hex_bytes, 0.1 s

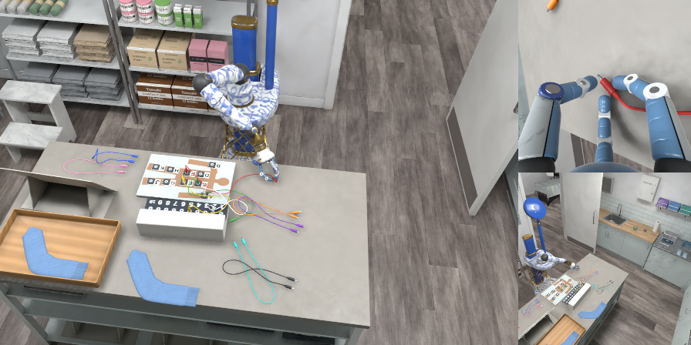R 100 1773 1472, 43 71 -56, -42 70 58, 24, tips 0 -20 146, 17 10 146, -18 10 147. Base. Camera 1796, 1 76 65, 100 -1 0

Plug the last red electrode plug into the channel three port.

80C808806800800800D44800800800800800800800800800800800800
